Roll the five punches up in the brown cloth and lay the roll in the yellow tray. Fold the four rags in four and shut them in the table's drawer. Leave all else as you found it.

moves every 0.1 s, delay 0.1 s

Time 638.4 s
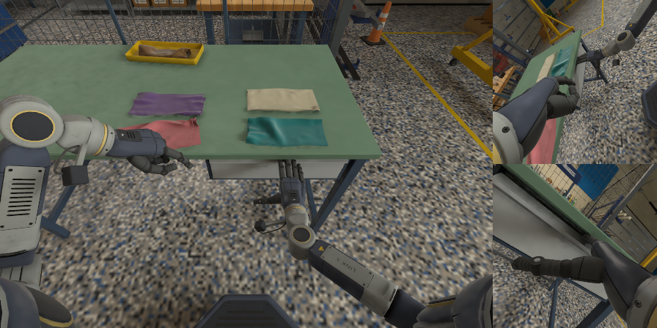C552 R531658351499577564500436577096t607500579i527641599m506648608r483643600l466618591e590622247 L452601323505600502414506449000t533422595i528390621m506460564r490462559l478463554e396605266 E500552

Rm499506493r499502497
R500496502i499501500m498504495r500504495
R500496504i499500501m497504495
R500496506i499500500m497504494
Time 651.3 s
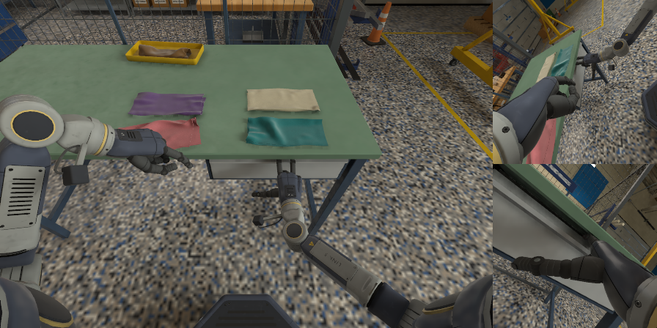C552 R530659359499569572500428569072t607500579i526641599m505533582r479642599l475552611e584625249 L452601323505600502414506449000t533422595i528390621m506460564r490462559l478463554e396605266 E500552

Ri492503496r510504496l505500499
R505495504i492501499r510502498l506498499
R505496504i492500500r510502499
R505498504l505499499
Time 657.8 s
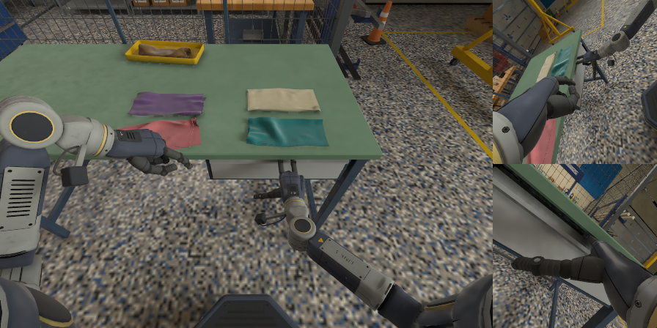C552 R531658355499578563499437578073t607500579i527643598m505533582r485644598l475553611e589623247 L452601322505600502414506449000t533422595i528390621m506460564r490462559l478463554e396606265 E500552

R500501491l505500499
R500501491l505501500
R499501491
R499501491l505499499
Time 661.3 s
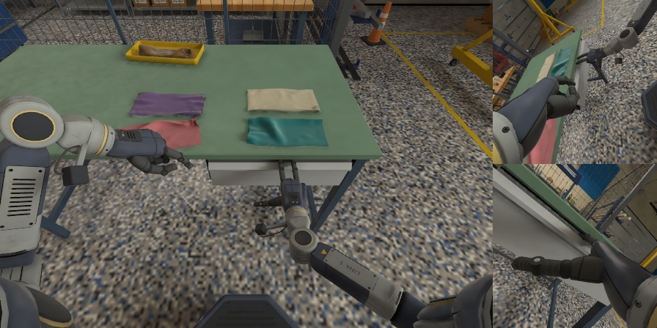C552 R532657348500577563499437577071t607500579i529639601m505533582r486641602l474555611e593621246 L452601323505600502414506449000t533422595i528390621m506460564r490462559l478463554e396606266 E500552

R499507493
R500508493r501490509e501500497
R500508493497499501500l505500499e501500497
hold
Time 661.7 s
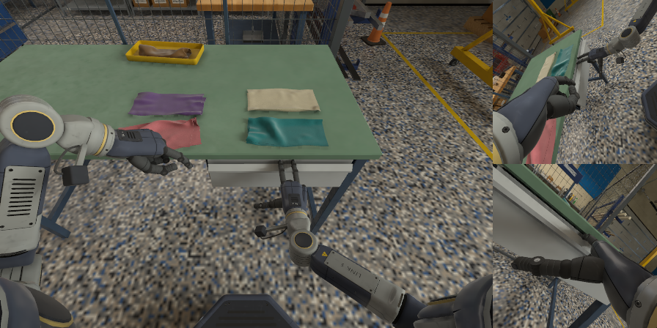C552 R532657346500578563500437578071t607500579i529639601m505533582r486642602l475554611e593621245 L452601323505600502414506449000t533422595i528390621m506460564r490462559l478463554e396605266 E500552

R500508495l505500499
R500508496496499500500l505498499
Rl505497499
hold
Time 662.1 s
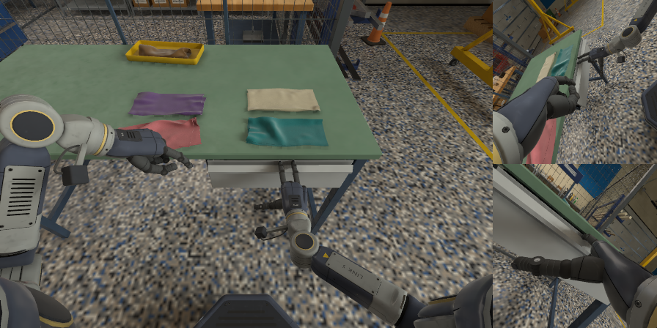C552 R532657345500578562500438578071t607500579i529639601m505533582r486642602l475553611e594620245 L452601323505600502414506449000t533422595i528390621m506460564r490462559l478463554e396605267 E500552

Ri500490508r501490509l505500499
Rl505502500
R500508497l505502500
R500507496496499500500l505500499
R499507494495499500500l505502500
R499507494494499500500l505501500
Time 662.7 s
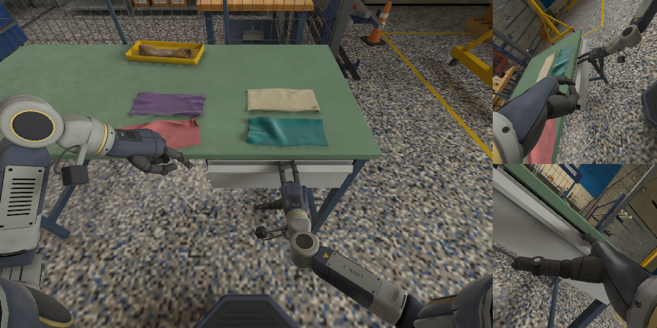C552 R532657345500579561500439579071t607500579i529639601m505533582r486642601l474554611e594620245 L452601323505600502414506449000t533422595i528390621m506460564r490462559l478463554e396605266 E500552

R499507494494499501500l505499499
R500507493494499500500i501490508l505501500
R500506492494499500500l504504500
R500506492493499500500l504506501
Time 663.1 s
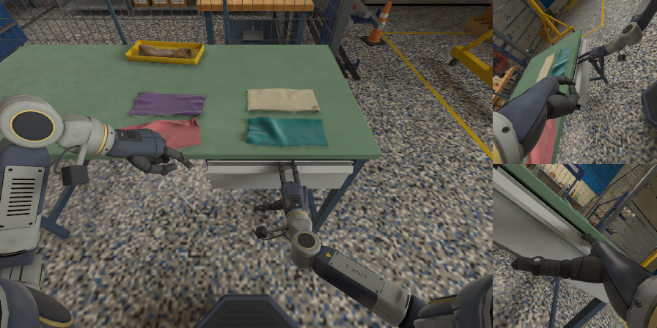C552 R532656343500581558499442581071t607500579i529639601m505533582r486642601l474554611e595619245 L452601323505600502414506449000t533422595i528390621m506460564r490462559l478463554e396605266 E500552

R499506493493499500500
R499507493493499500500i500490508l505501500
R500507493493499500500l505497499
R500506492492499500500r502489510l505497499
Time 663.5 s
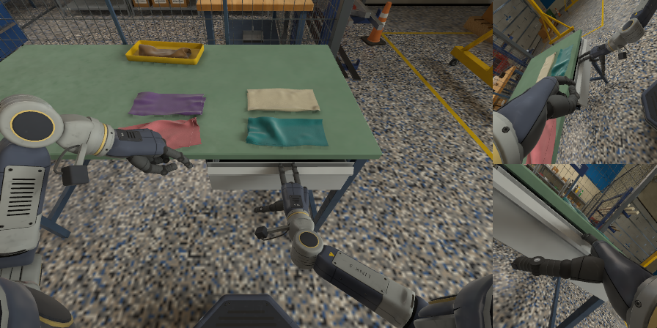C552 R532655341500584554499446584071t607500579i529639600m505533582r486643601l474557612e596619245 L452601323505600502414506449000t533422595i528390621m506460564r490462559l478463554e396605266 E500552

R500506492492499500500l505501500
R499507492492499500500l505502500
R499507492492499501500i500490508
R499506492492499501500r502489510
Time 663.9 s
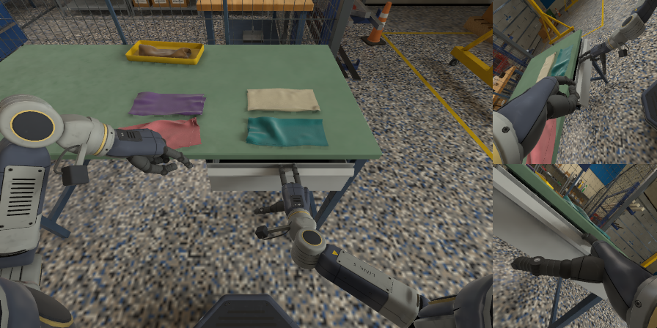C552 R532654339500587549500451587071t607500579i529640600m505533582r486643600l474557612e597618246 L452601323505600502414506449000t533422595i528390621m506460564r490462559l478463554e396605266 E500552

R500506493492499500500i500490508l505498499
R500506493491499500500l505496499
R500506493491499500500
R500506493491499500500i500490508l505499499
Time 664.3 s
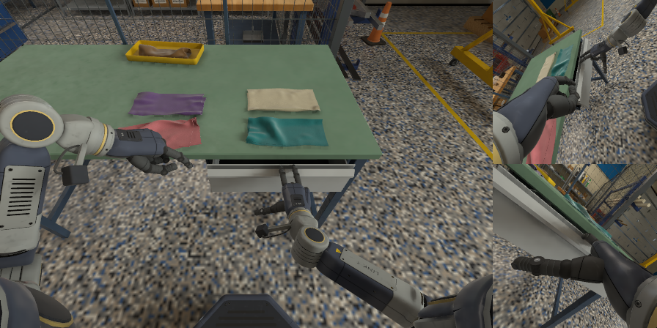C552 R532653337500590543500457590071t607500579i529640600m505533582r487644599l474555611e598618246 L452601323505600502414506449000t533422595i528390621m506460564r490462559l478463554e396605266 E500552

R500506492491499500500l505501500
R500506492491499501500l505501500
R500506492491499501500
R500506492490499500500i500491508l505501500
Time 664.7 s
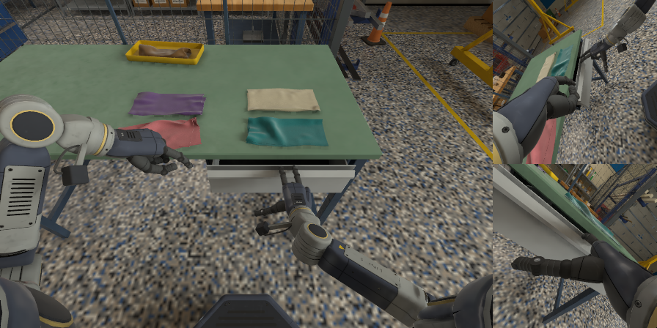C552 R532652335500593537500463593071t607500579i530640599m505533582r487644599l474555611e598617247 L452601323505600502414506449000t533422595i528390621m506460564r490462559l478463554e396605266 E500552

R499506492490499500500l505500500
R499507493490499500500
R499507492491499500500l505501500
R499507492491499501500r502488512l505499499
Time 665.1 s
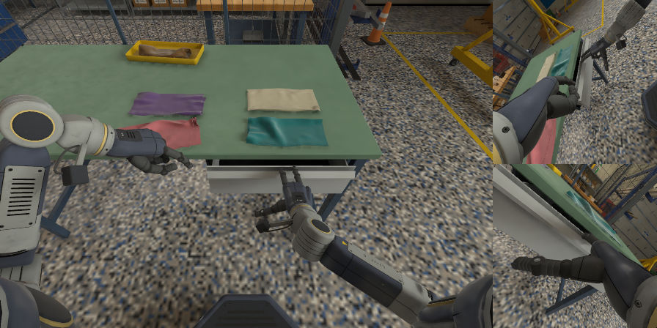C552 R532651333501595531499469595071t607500579i529640599m505533582r486645598l474556612e598617248 L452601323505600502414506449000t533422595i528390621m506460564r490462559l478463554e396605266 E500552

R500507492491499501500l505499499
R500507493491499500500l504502500
R500508494492500500500
R499508494492500500500i499491508
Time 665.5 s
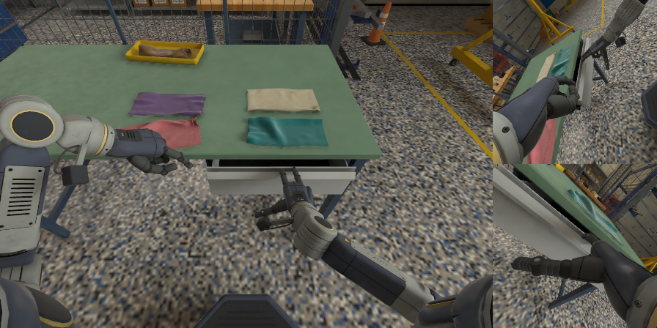C552 R532650332500596527500473596072t607500579i530641599m505533582r487645598l474557612e598618249 L452601323505600502414506449000t533422595i528390621m506460564r490462559l478463554e396605266 E500552

Rl505500500
Ri500491508l505498499
hold
Ri500491508l504501500
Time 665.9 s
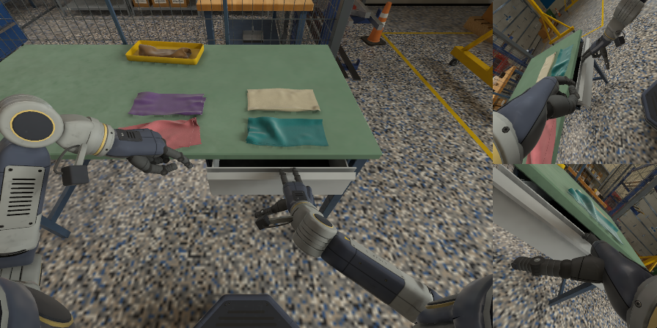C552 R532650331501597526500474597072t607500579i529641599m505533582r486645598l474555611e597618249 L452601323505600502414506449000t533422595i528390621m506460564r490462559l478463554e396605266 E500552

R500510495494499501500r502487513
R500510493
R500509491l505499499
R500509489493499500500l505497499
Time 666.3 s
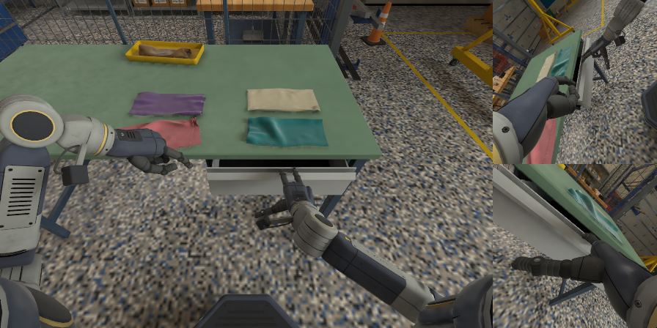C552 R532650330500597526500474597072t607500579i529641599m505533582r486645598l474557612e598617249 L452601323505600502414506449000t533422595i528390621m506460564r490462559l478463554e396605266 E500552

R500509487492499500500l505497499
R500509485r502487513e500500497
R500509483492500501500l505501500e500500496
R500508482491500501500r502486513
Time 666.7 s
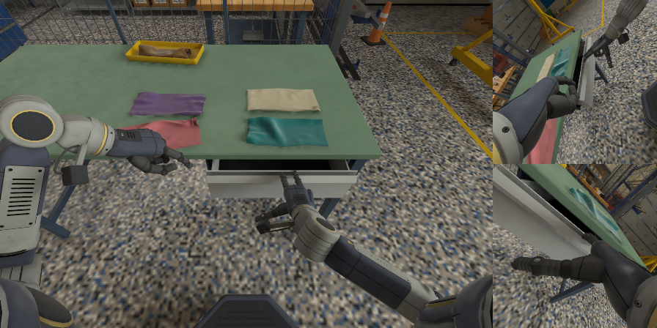C552 R532649327500597524499476597072t607500579i529641599m505533582r487645598l474555611e599617247 L452601323505600502414506449000t533422595i528390621m506460564r490462559l478463554e396605266 E500552

R500508482i499491508
R500509483492499500500r502486514l504503500
R500509483491499500500
R500509482491500500500r503485514
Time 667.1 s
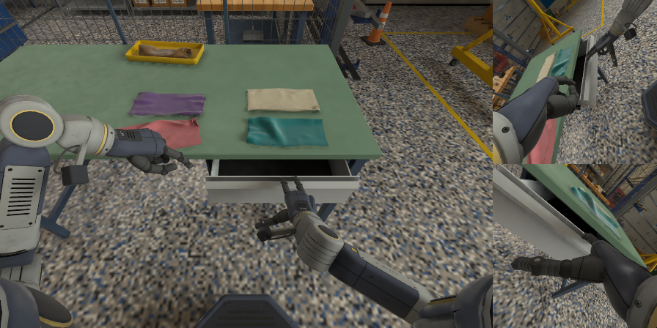C552 R532648321500598521499479598071t607500579i529640599m505533582r486645598l474556612e601615246 L452601323505600502414506449000t533422595i528390621m506460564r490462559l478463554e396605266 E500552

R500509481491500500500l505500500
R500509482i501490509r502490510l505498499
R500509482491499501500
R500508482491499501500l504501500
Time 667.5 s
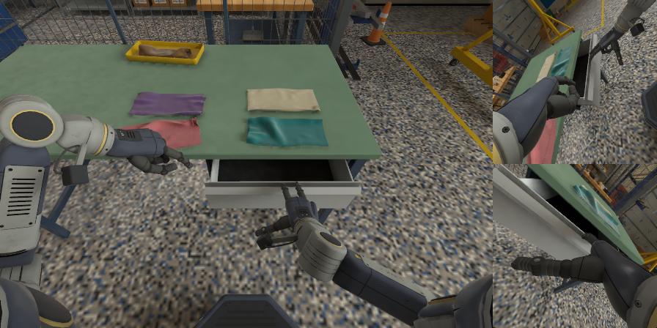C552 R532648315500598518500482598072t607500579i530641598m505533582r487646597l474555611e603614246 L452601323505600502414506449000t533422595i528390621m506460564r490462559l478463554e396605266 E500552

R500508482491499500500
R500508481491499500500
R500508481491500500500i500490509l505498499e504496505
R500508482491500500500l505497499e505495508
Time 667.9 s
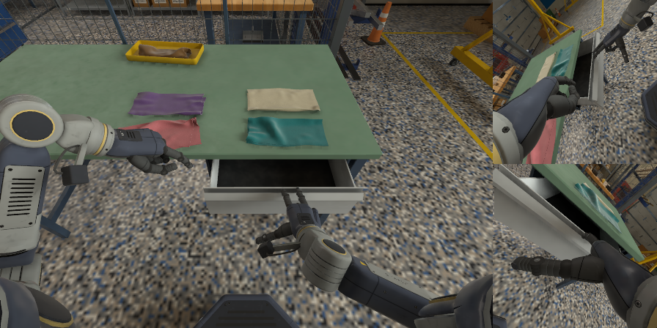C552 R532647309500599514500486599072t607500579i530641598m505533582r487646596l474557612e605612246 L452601323505600502414506449000t533422595i528390621m506460564r490462559l478463554e396605266 E500552

R500508482491499500500l505497499e504495508
R500508482491499499500l505499499
R500508481491499499500l505501500
R500508481490499500500l505501500
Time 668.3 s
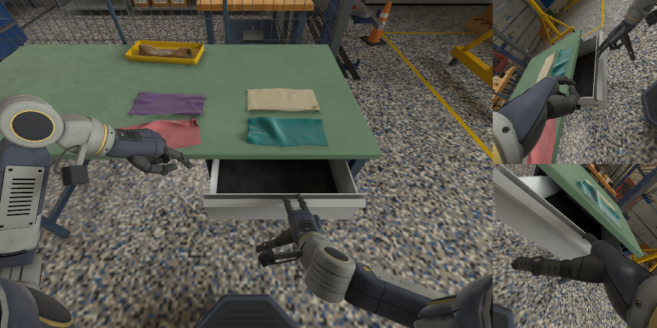C552 R532646304500599511500489599072t607500579i530641598m505533582r487646596l474555611e607610248 L452601323505600502414506449000t533422595i528390621m506460564r490462559l478463554e396605266 E500552

R500508482
R500508484491499500500l505501500e501498503
R501508485491499500500l505499499e501496506
R501508486491499500500i500491508l505499499e502496506
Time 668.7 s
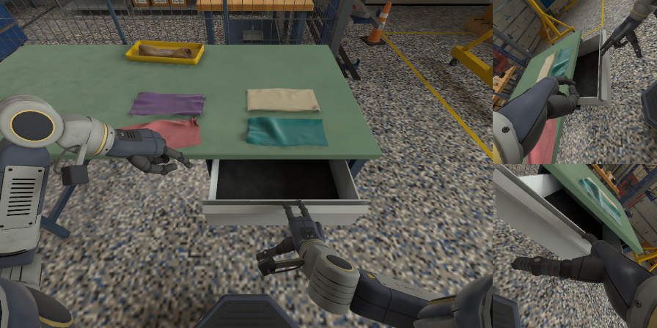C552 R532646299500600508500492600072t607500579i530641598m505533582r486647596l474557612e608608249 L452601323505600502414506449000t533422595i528390621m506460564r490462559l478463554e396605266 E500552

R500509488l504502500e501497508
R500509491e500499505
Re499501501
Rl505500500
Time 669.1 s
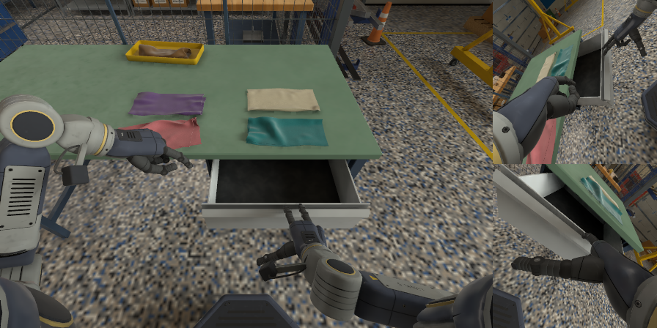C552 R532645297499600506500494600072t607500579i530641598m505533582r486647595l474558612e609607252 L452601323505600502414506449000t533422595i528390621m506460564r490462559l478463554e396605266 E500552

Rl505498499
Rr503488513
R500509491492500499500l504501500
R500509489
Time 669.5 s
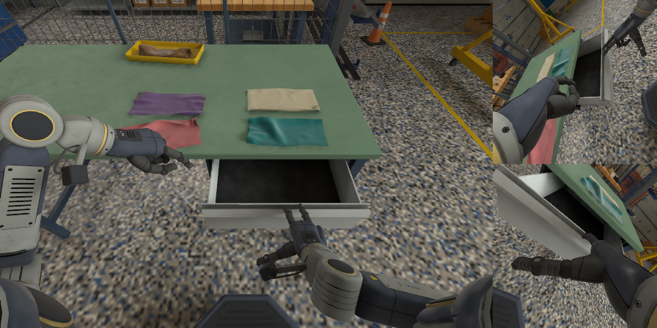C552 R532645296500600506500494600072t607500579i530641598m505533582r488645598l474555611e609607252 L452601323505600502414506449000t533422595i528390621m506460564r490462559l478463554e396605266 E500552

R500508487492499500500r501491510e502496506
R501508485492499500500i500493506r501490510l505499499e505492513
R501505487493500500500i501495504r500495505l505497499e504491519
R501500488495500500500r500499501l505497499e503490523
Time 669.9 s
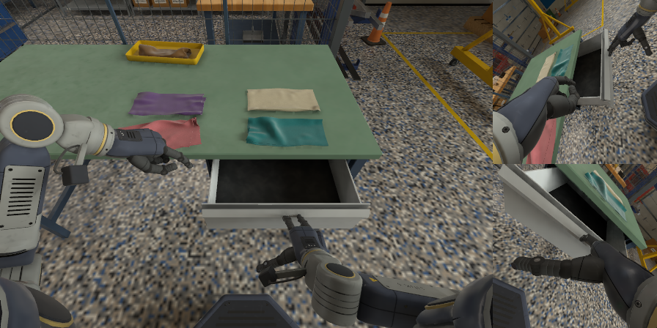C552 R532647291500600499499501600067t607500579i530632606m505533582r489633610l474556611e610605257 L452601323505600502414506449000t533422595i528390621m506460564r490462559l478463554e396605266 E500552

R500498488496500500500e502488525
R500498488497500500500i500499501l505501500e501487527
R501499488498500500500e499487529
R501499489498500500500e496487531
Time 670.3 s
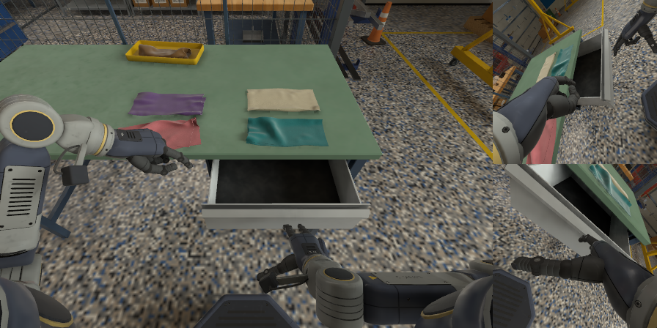C552 R532647286500600495499505600067t607500579i531631607m505533582r489635609l474555611e610599269 L452601323505600502414506449000t533422595i528390621m506460564r490462559l478463554e396605266 E500552

R500498489498500500500l504503500e493486533
R500498490498500500500e490485533
R500499491e490487529
R500499493499500500500l505500500e490490523
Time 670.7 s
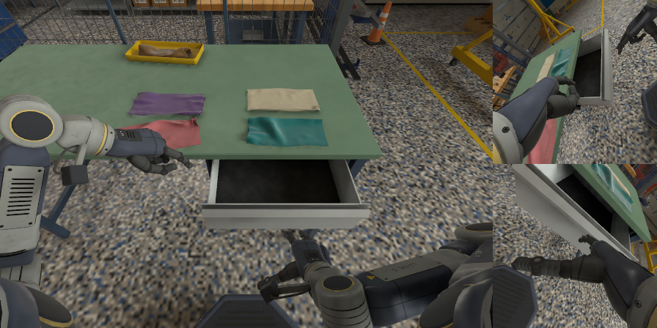C552 R532646282500600492499508600067t607500579i531631608m505533582r489635609l474558612e607593282 L452601323505600502414506449000t533422595i528390621m506460564r490462559l478463554e396605266 E500552

R500499495l505498499e494494513
hold
Rl504501500
hold
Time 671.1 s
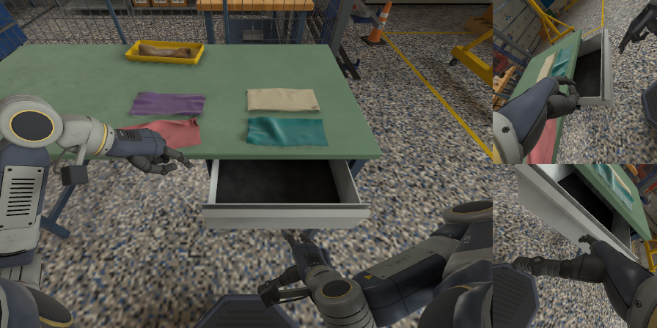C552 R532646280500600492499508600067t607500579i531631608m505533582r489635609l474555611e605592286 L452601323505600502414506449000t533422595i528390621m506460564r490462559l478463554e396605266 E500552

hold
Rl505498499
R500501499l505497499
Rl505497499
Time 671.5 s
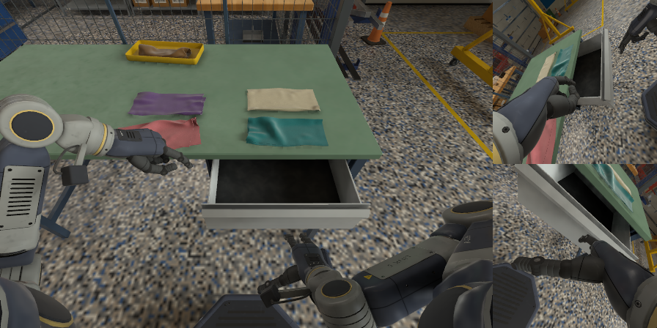C552 R532646280500600492499508600067t607500579i531631608m505533582r489635609l474556612e605592286 L452601323505600502414506449000t533422595i528390621m506460564r490462559l478463554e396605266 E500552

Rl505499499
Rl505501500
Rl505501500
hold
Rt476492524i492476515m499526533r498471513l500533498
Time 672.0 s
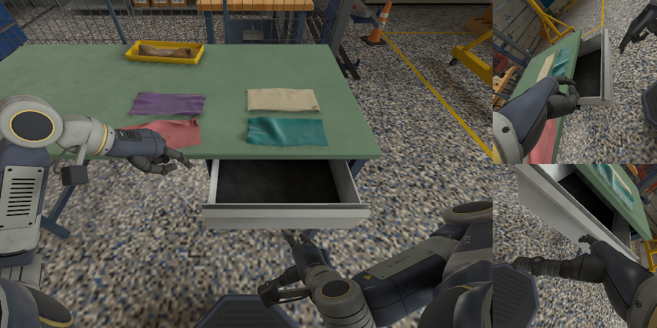C552 R532646280500600492499508600067t607500579i531631608m505533582r489635609l474556611e605592286 L452601323505600502414506449000t533422595i528390621m506460564r490462559l478463554e396605266 E500552

Rt444487539i491478515m499568543r498472513l498546492
Rt413489538m499565535
Ri497493504r500495501
Ri499493503m500517499l500507497
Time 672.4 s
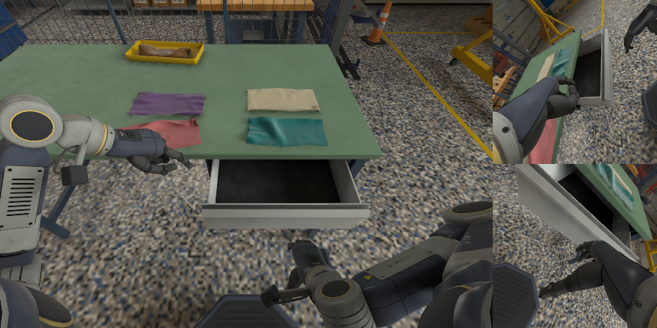C552 R532646280500600492499508600096t521487623i521608623m504600626r487607622l472598605e605592286 L452601323505600502414506449000t533422595i528390621m506460564r490462559l478463554e396605266 E500552

Ri499496502m500508499l500506497
Rt497501500i500499501
Rm500502500
Rt499500500
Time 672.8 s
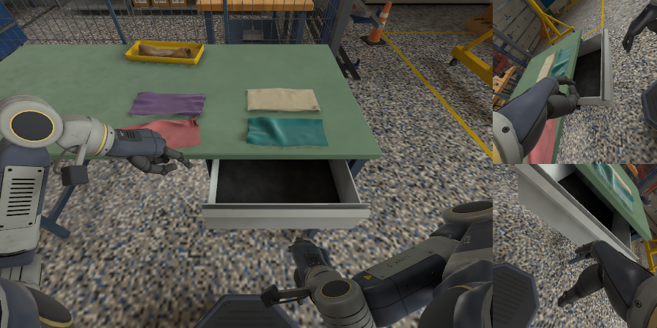C552 R532646280500600492499508600096t515488623i521605625m504606625r487607621l472604602e605592286 L452601323505600502414506449000t533422595i528390621m506460564r490462559l478463554e396605266 E500552

Lt500502502
Lt499515515i498501501m500502511r500502504l500500501
Lt493546531i495503503m499490541r499501528l502505511
Lt489573528i494504503m499459557r497473557l500494540
Lt487567515i495504502m498435547r497440557l495460552
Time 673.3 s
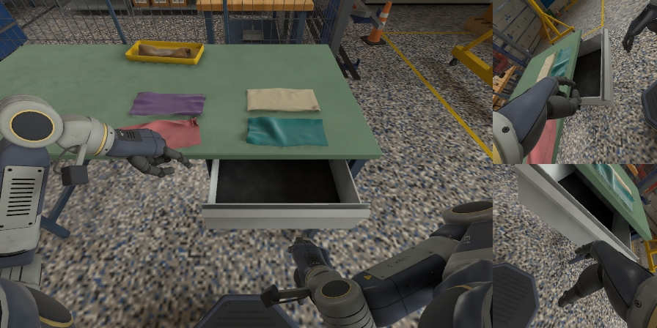C552 R532646280500600492499508600096t515488623i521604625m504606625r487607621l472604602e605592286 L452601323505600502414506449026t527463624i524392623m505451605r490463590l478469570e396605266 E500552

Lt488549499m499445521r498431532l493430534
Lt492524495l496444510
Lm500489499r500481498
Lr500494499l499490495
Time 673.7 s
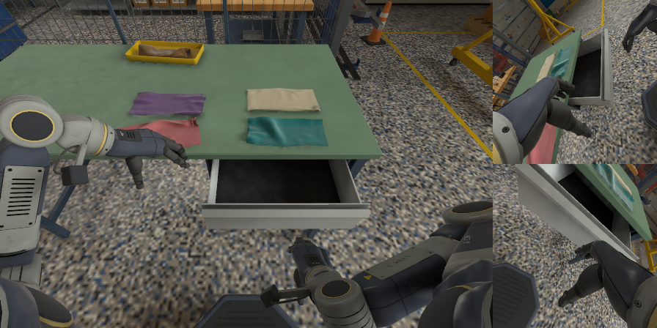C552 R532646280500600492499508600096t515488623i521604625m504606625r487607621l472604602e605592286 L452601323505600502414506450096t516510624i521396625m504397626r487396622l473403606e396605266 E500552

hold
hold
hold
hold
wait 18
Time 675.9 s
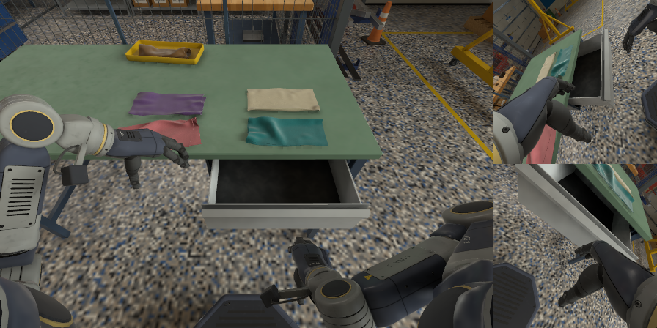C552 R532646280500600492499508600096t515488623i521604625m504606625r487607621l472604602e605592286 L452601323505600502414506449096t515512623i521396625m504393626r487393622l472397603e396605266 E500552

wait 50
R502496505501500500500t500507501i500492500m500492500r500492500l500495503
R504492510503499500500t500512501i500488500m500487500r500488500l500491505
R505490513504499500500t500512501i500487500m500488500r500488500l500491504
R506489516505499500500t500513500i500488500m500488500r500488500l500491504
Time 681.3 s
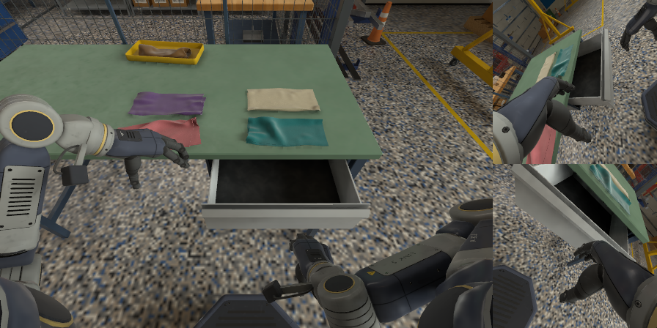C552 R533643285500600495498505600080t515498624i521592625m504595625r487596621l472596607e607588286 L452601323505600502414506449096t515512623i521396625m504393626r487393622l472397603e396605266 E500552

R507487518505499500500t500513500i500486500m500488500r500488500l500492503
R507485520506498500500t500513500i500487500m500488500r500488500l500486502
R506485523505498500500t500512500i500488500m500488500r500488500l501487501e512473498
R504485527503498500500t500511500i500490500m500488500r500488500l500490499e511472498
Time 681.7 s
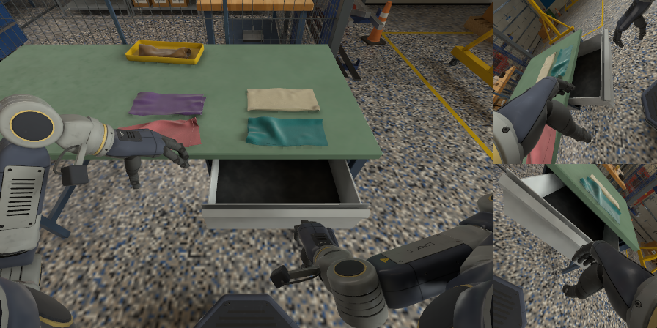C552 R536637294500600503496497600050t515514624i521576625m504580625r488581622l472581610e612578285 L452601323505600502414506449096t515512623i521396625m504393626r487393622l472397603e396605266 E500552

R500486531501498500500t500510500i500495500m500490500r500490500l500492499e508474501
R497486533499497500500t500502500i500497500m500495500r500495500l500496500
R495487535498496500500t500502500m500497500r500497500l500497500
R494488534498495500500t500501500m500499500
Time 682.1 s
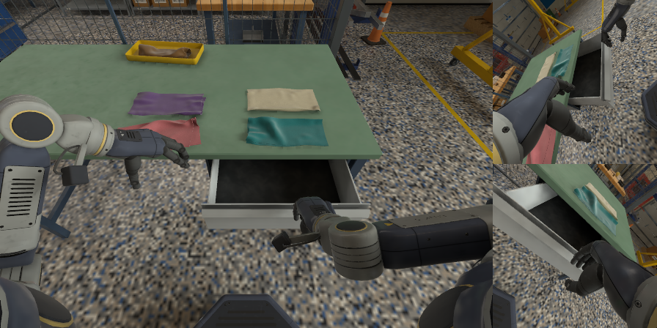C552 R535631309500600501491499600035t515521624i521570625m504571625r488572622l472574609e615568286 L452601323505600502414506449096t515512623i521396625m504393626r487393622l472397603e396605266 E500552

R494492531498492500500t501511498i500494499m500497499
R494497527499489501500t500502500i500499500m500499500e500481501
R494499525501487501500t501510498i500495499m500497499
R494500525501487500500t500497501i500503501m500501501
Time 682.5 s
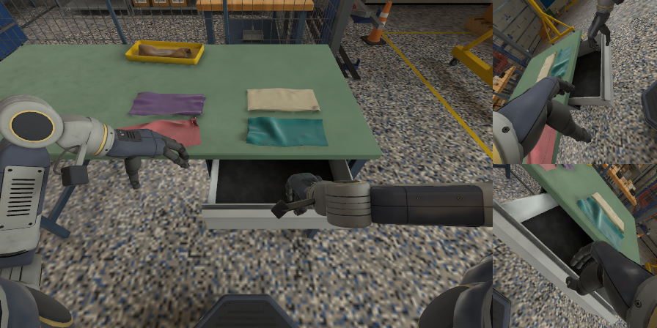C552 R532630323500600500473500596024t516529623i521566625m504568625r488571622l472573609e615560287 L452601323505600502414506449096t515512623i521396625m504393626r487393622l472397603e396605266 E500552

R494501525500487500500
R494501524500487501500
R495501518501487501500i500501500e498487503
R497500512501487500500e497485503
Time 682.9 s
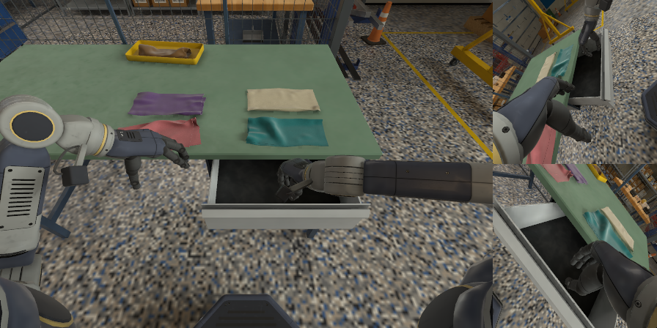C552 R529630332500600500455500589030t515524624i521570626m504570626r488571622l472573609e613554289 L452601323505600502414506449096t515512623i521396625m504393626r487393622l472397603e396606266 E500552

R499501506501487500500e500485500
R500502502501487501500
R501502500500487501500
R501502500500487500500
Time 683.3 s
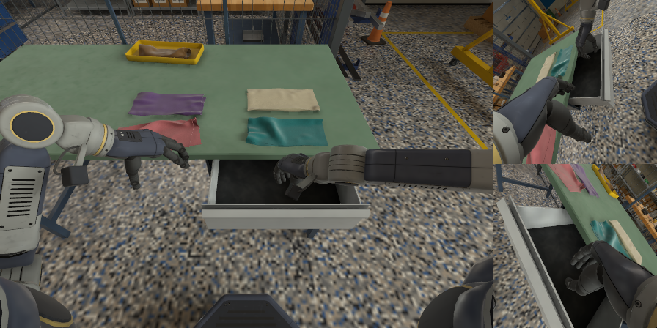C552 R529631334500600500438500578030t515524624i521570626m504570626r488571622l472573609e613548289 L452601323505600502414506449096t515512623i521396625m504393626r487393622l472397603e396606266 E500552

R500501501500487500500
R500501500500488501500
R500501500501492501500
hold
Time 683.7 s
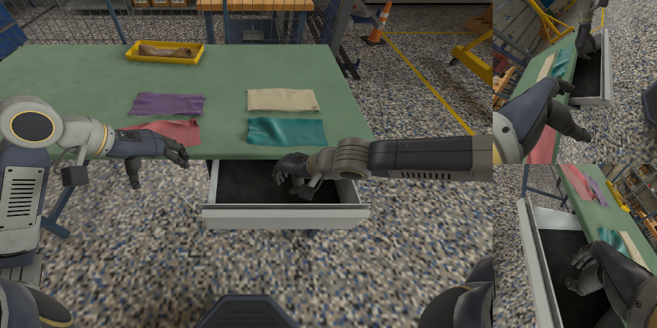C552 R529632334499600501427499568030t515524624i521570626m504570626r488571622l472573609e611541290 L452601323505600502414506449096t515512623i521396625m504393626r487393622l472397603e396606266 E500552

hold
hold
hold
R499499498
R498499496
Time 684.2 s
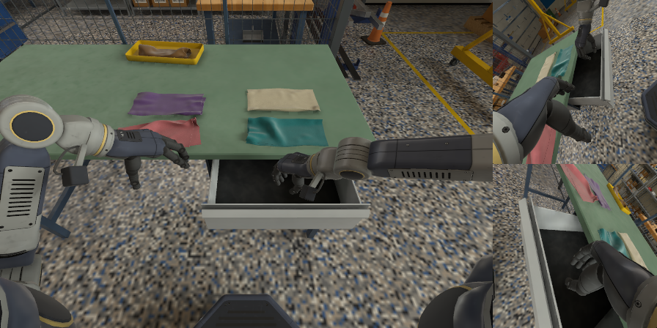C552 R529632334499600501427499568030t515524624i521570626m504570626r488571622l472573609e611541290 L452601323505600502414506449096t515512623i521396625m504393626r487393622l472397603e396606266 E500552

R497499495
R496500495
R495500494
R495500494
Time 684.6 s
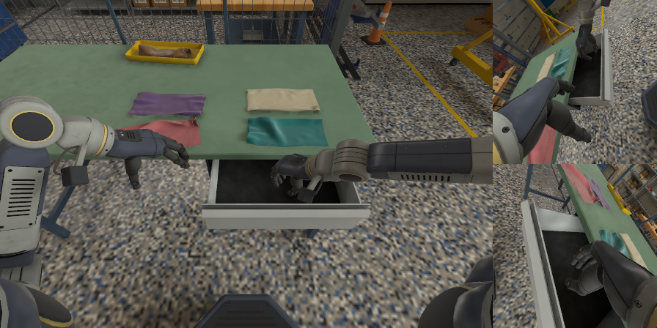C552 R527632332499600501427499568030t515524624i521570626m504570626r488571622l472573609e611543290 L452601323505600502414506449096t515512623i521396625m504393626r487393622l472397603e396606266 E500552

R496499494
R496499494e497499503
R496500494e497500503
R495500495e498503503
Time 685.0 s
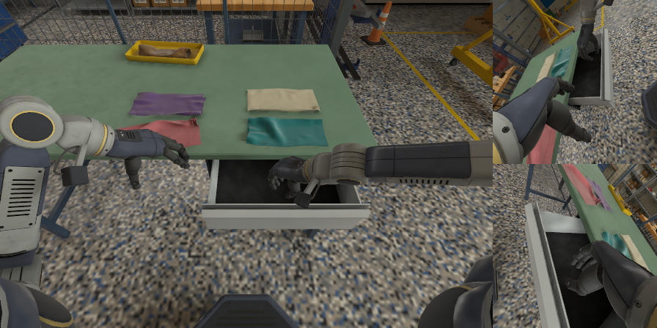C552 R525632330499600501427499568030t515524624i521570626m504570626r488571622l472573609e611544290 L452601323505600502414506449096t515512623i521396625m504393626r487393622l472397603e396606266 E500552

R496499495e498505502
R497499496e498503502
Re499502501
hold
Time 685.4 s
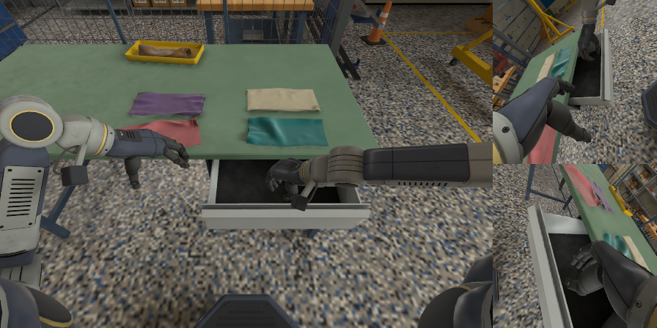C552 R524631329499600501427499568030t515524624i521570626m504570626r488571622l472573609e611545291 L452601323505600502414506449096t515512623i521396625m504393626r487393622l472397603e396605266 E500552

hold
hold
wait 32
Re503511498
Re509526493
